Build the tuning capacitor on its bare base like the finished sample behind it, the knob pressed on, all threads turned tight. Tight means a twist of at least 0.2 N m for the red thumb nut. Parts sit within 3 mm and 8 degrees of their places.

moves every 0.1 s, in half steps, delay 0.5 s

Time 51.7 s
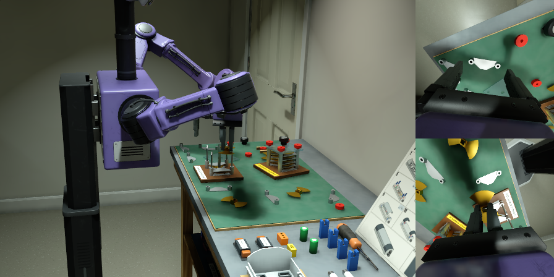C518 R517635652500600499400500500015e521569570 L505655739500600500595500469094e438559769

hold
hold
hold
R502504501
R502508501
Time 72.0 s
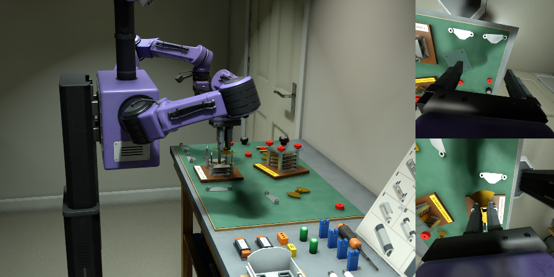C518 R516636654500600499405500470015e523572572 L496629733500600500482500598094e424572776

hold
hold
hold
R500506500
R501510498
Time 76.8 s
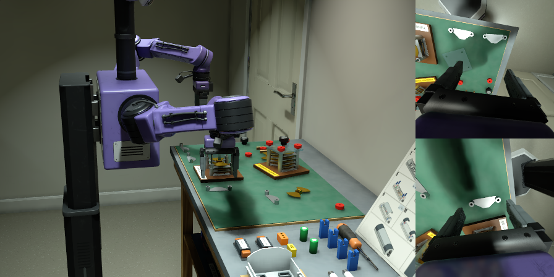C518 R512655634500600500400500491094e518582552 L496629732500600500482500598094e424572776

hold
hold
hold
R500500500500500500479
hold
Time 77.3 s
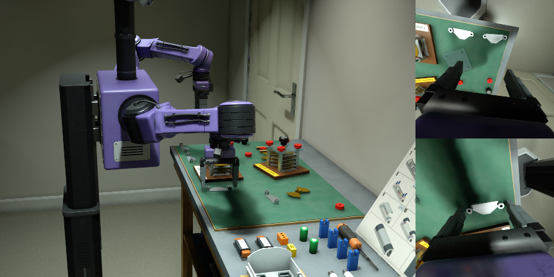C518 R512665633500600500400500492094e520586554 L496629732500600500482500598094e424572776

hold
hold
R500496500
R500478500e496496495
R499454502
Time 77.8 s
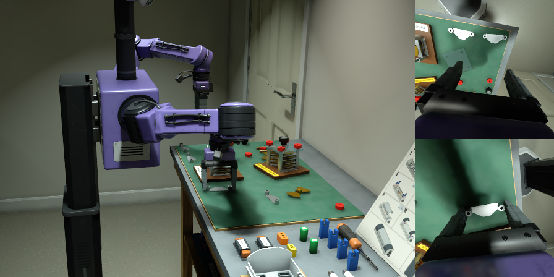C518 R512666633500600500400500492085e520586554 L496629732500600500482500598094e424572776

R500422507500496500500
R502400518500494500500
R506392545500490500500e501442534
R507396572500488500500e513444564
R510412593499486502500e522450587
R512428602499488502500e520456595
R511450592500490500500e517470586
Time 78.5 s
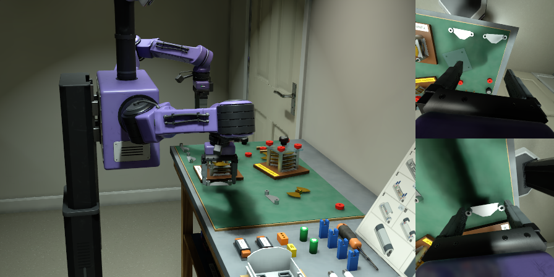C518 R512657634500600500400500491085e518581553 L496629732500600500482500598094e424572776

R508472575
R505500547503496499500
R503522521
R501524506
hold
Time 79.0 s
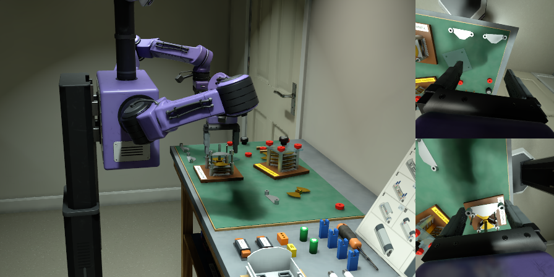C518 R514637651500600499402500482085e521570570 L496629733500600500482500598094e424572776

hold
hold
R500504500
R501512498
R499522497
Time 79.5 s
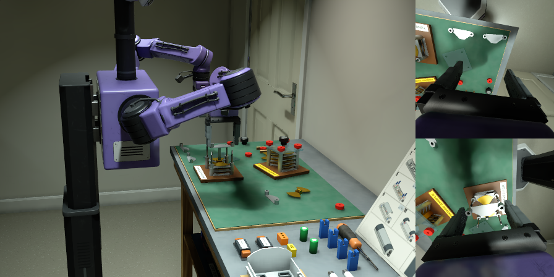C518 R515637659500600500402500480085e523570576 L496629732500600500482500598094e424572776

R499530497
R500532500
R500530500e508520503
R500520500
hold
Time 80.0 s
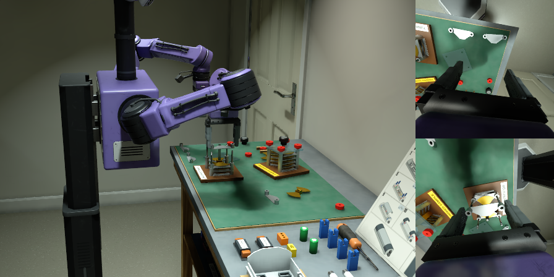C518 R515639659500600500402500480085e523571576 L496629732500600500482500598094e424572776

hold
hold
R500514500
R500528500
R500538500
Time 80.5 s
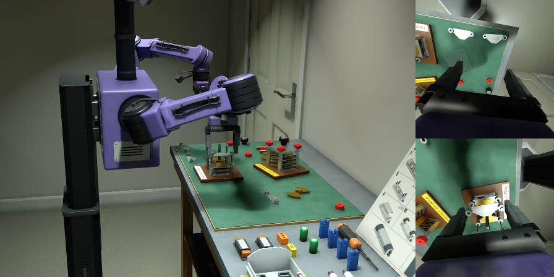C518 R515645659500600500402500480085e525574577 L496629733500600500482500598094e424572776

R500534500
R500522500
hold
hold
R498500499500500500510
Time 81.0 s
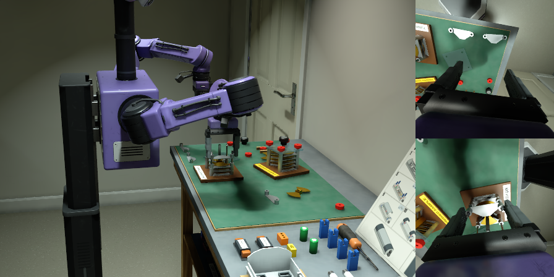C518 R515649659500600500402500480085e525576577 L496629732500600500482500598094e424572776

hold
hold
hold
hold
hold
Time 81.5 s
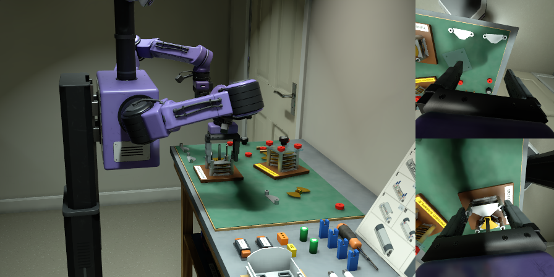C518 R515651659500600500402500480094e526577578 L496629732500600500482500598094e424572776

R500478500e498494496 L499482497e501496498
R500456500e494482494 L500464493e504494498
R504428498500502500500e486466488 L502458472500504500500e515484496
R508418491500506500500e481458482 L503466449500510500500e533478491
R524424471500516500500e478464461 L505482417500516500500e555468486
R546442446500530500500e475476440 L508496395500520500500e575464481
R567460422500544500500e471488421 L508508376500522500500e589454468
R580470405500554500460e465494412 L509516371500522500500e593446454
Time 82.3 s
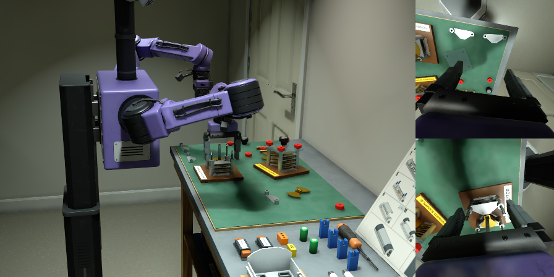C518 R515647659500600500402500480094e525574577 L496625732500600500482500598094e425571776

R586478396500562500460e462500412 L506522379500518500500e587446445
R587482395499568502460e461504418 L506524394498512499500e577454446
R589486396497570501477e463508430 L504526421
R590486397497570501500e465510438 L505526446
R590488397498570499500e468512447 L502518472497502501500
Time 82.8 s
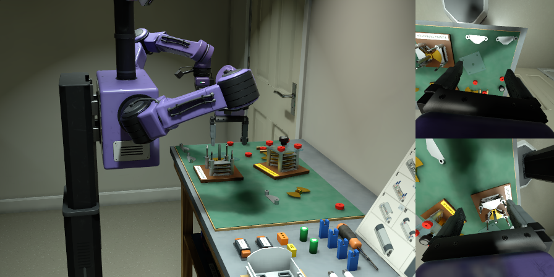C518 R524633649500600500400500499094e519569563 L498623712500600501495499600094e441561770

R589488396498566499500e469512453 L501510488
R590490394498562499500e473512461
R589492396498554499500e479514469
R585494401498538499500e487514477
R577498410498520499500e494514487
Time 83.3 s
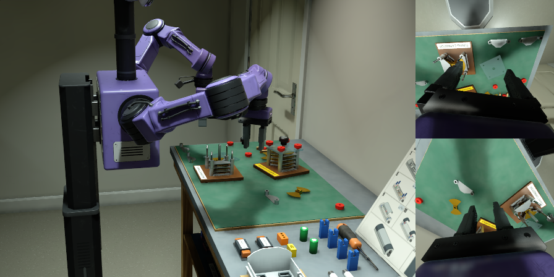C518 R543629626499600500412499548038e511571547 L499628693500600501502499600094e454554761

R561506430e498514492
R543512450
R523510472
hold
hold
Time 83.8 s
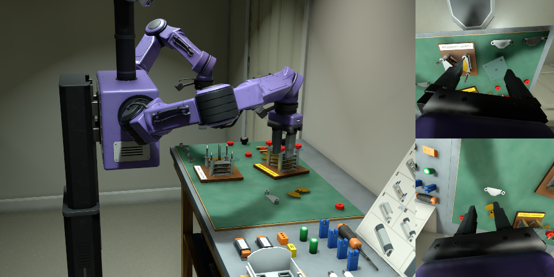C518 R562627604499600500438499579038e506574541 L499629692500600500503500600094e454555761

hold
B500500501
B500500511
B500500528
R502498504 L499500502 B500500547
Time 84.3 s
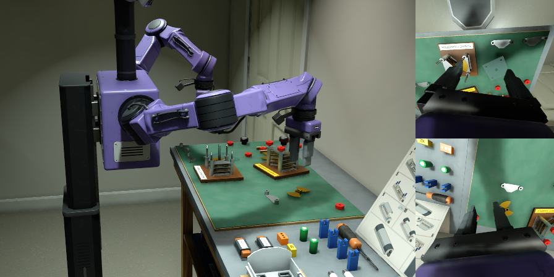C518 R569629595500600500439500580038e506576540 L499629692500600500503500600094e454555761

B500500558
R500498507 B500500559
B500500551
B500500535
hold
R500502493
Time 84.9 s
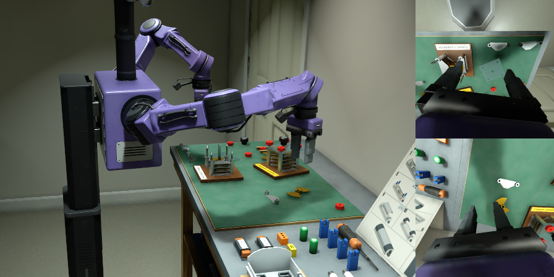C518 R573629608500600500433500574038e518576550 L494629698500600500494500600094e441555763

hold
L501500498
hold
hold
L499498502
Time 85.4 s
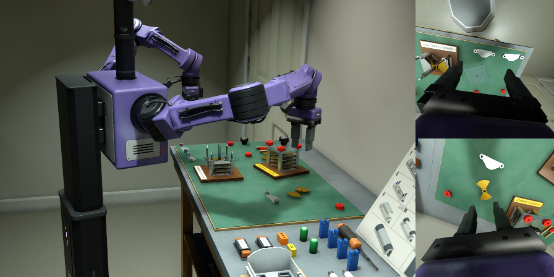C518 R577629628500600500424500564038e527576560 L486629707500600500481500598094e428555764

L500500500
L500516500
L500542500
L499572502
L499592502e535530512
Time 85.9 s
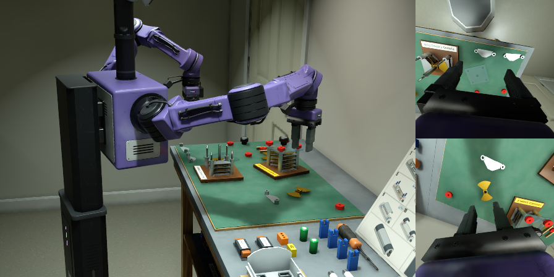C518 R577629627500600500424500565038e527576560 L487629707500600500481500598094e429555764

L497598501e540536512
L497594501e539536509
L497576501e533528505
L499556502
L500530500
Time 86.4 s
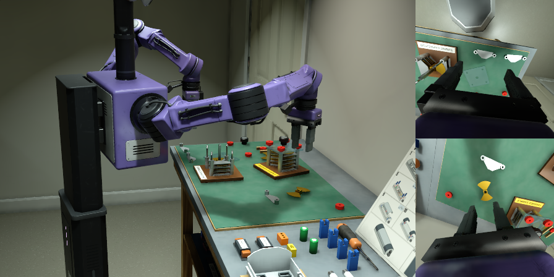C518 R577629627500600500424500565038e527576560 L487637707499600500481500598094e433557765

hold
L500502500
hold
hold
L500524500
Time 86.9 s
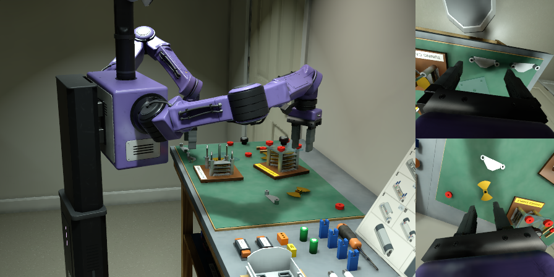C518 R577629627500600500424500565038e527576560 L487654707499600500481500598094e440563766

L500546500
L498560499
L501552498e528526502
L501534498
hold
hold
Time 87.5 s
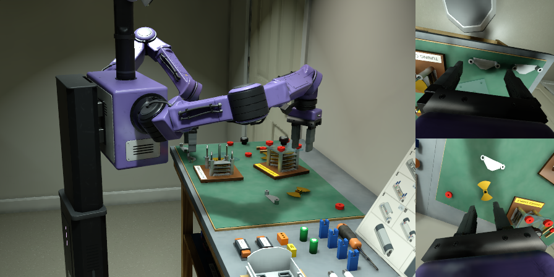C518 R577629627500600500424500565038e527576560 L486657707500600500481500598094e442564766

L497500501500500500479
hold
hold
L500500500
L500496500
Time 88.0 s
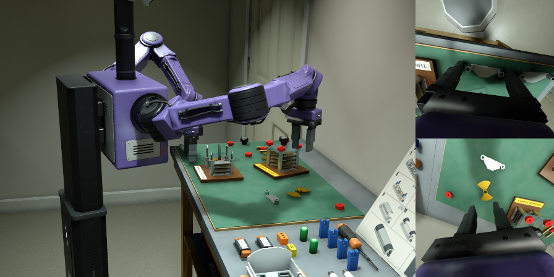C518 R577629627500600500424500565038e527576560 L487666707500600500481500598094e446568766

L500476500
L501454498500504500500
L509430489500520500500
L517420478500540500500e491478492
L533422462500566500500e516486484
L544432448500584500500e537496477
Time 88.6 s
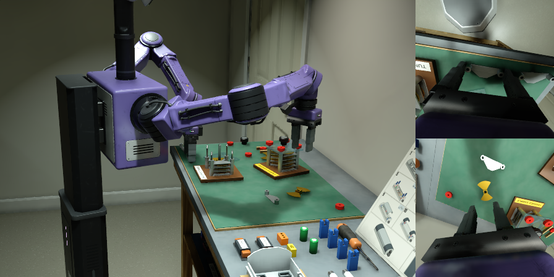C518 R577629627500600500424500565038e527576560 L486665707499600500481500598085e445567766

L551442438500596500500e554502469
L553450435500600500500e561508466
L553454435500600500500e562512465
L552458436500600500500e563516463
L553458435498598499500e563520460
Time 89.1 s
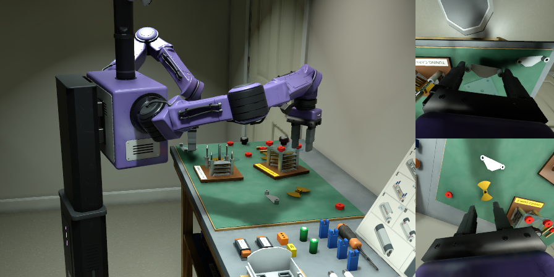C518 R576629627500600500424500565038e527576560 L490650703500600500508500600085e445563763

L553462435498592499500e560520456
L551468438498578499500e556520456
L543480447500560500500
L529502464500540500500
L515520481498522499500
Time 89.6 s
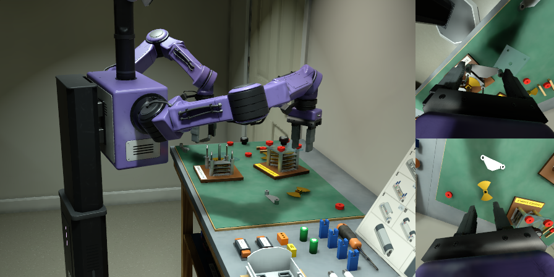C518 R577629627500600500424500565038e527576560 L502640688499600501574500567085e459565755

L504522493
hold
L499504502
hold
hold
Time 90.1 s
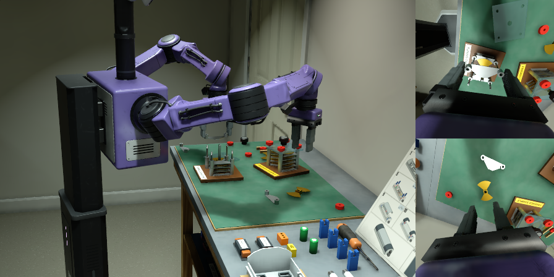C518 R577629627500600500424500565038e527576560 L511635677499600501597501523085e468569747

L500504500
L500510500
L500518500
L500522500
L500524500
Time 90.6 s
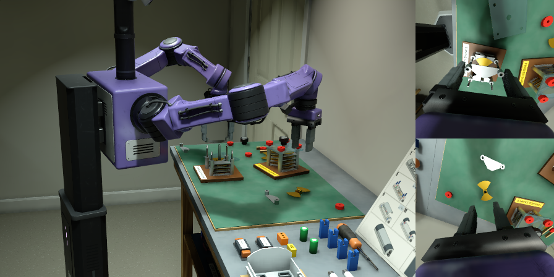C518 R577629627500600500424500565038e527576560 L511638676500600500598500521085e469570748

L500524500e506516502
L500522500e506516502
L497518501e504512501
L499512502e503508499
hold
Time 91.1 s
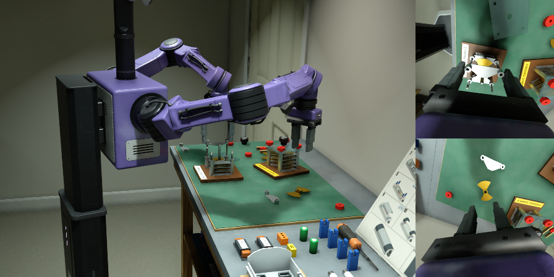C518 R577629627500600500424500565038e527576560 L512641676500600500598500521085e469572748

hold
hold
L500514500
L500528500
L498538499
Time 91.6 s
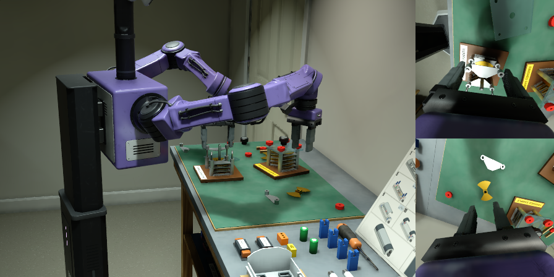C518 R577629627500600500424500565038e527576560 L511645677500600500598500521085e470574748

L500534500
L500522500
hold
hold
L498500499500500500510
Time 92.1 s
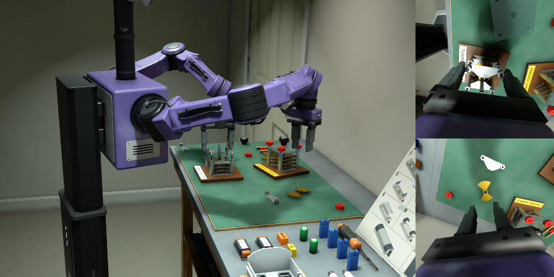C518 R577629627500600500424500565038e527576560 L512649676500600500598500521085e471576748

hold
hold
hold
hold
hold
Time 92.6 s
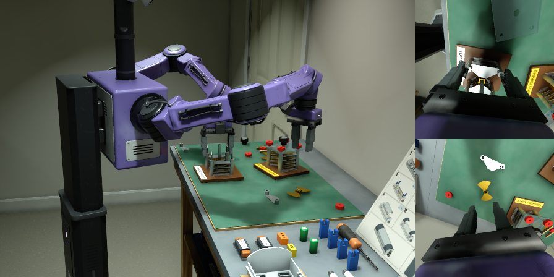C518 R577629627500600500424500565038e527576560 L512651676500600500598500521094e472577748

R500496500 L499476502e496494502
R499498502 L499454502e492480502
R499514502 L498428503500498500500e484466502
R499538502 L495424511500492500500e478458504
R499568502 L483440532500478500500e462458521
R501588503 L469466557502462501500e448468542
R499598504 L454496587502440501500e427478562
R499592504 L443514606500422500500e410486574
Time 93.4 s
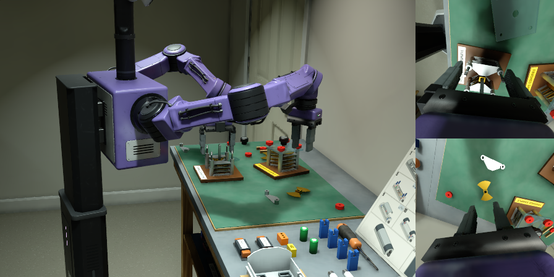C518 R577629627500600500424500565038e527576560 L511647676500600500598500521094e470574748

R499576504 L438526618500408500500e397490575
R498556503 L437530616500402500500e392494568
R499532502 L437534612501400503500e392504560
L439536609501400503500e392512553
L438538610501400503500e385524550
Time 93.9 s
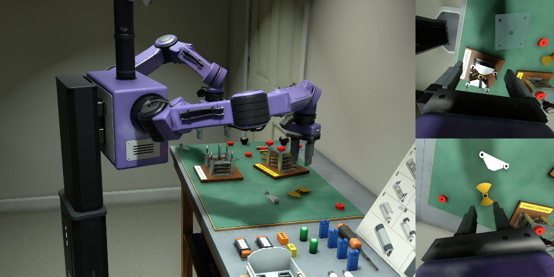C518 R577645628500600500424500565038e529582560 L506638687500600500589500546094e458568758

L439540613502402501500e381536545
L438542610502410501500
L445542600502422501500
L455540578502440501500
L469534557502458501500
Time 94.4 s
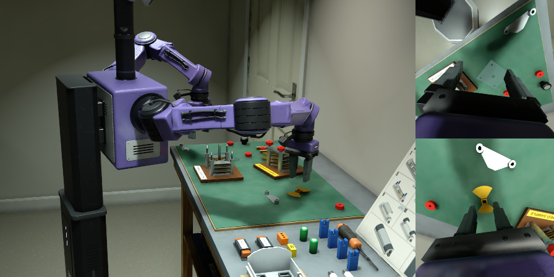C518 R577655628500600500424500565038e530584560 L493645712500600499535501594094e433569772

L483522529502478501500
L494512513
hold
hold
hold
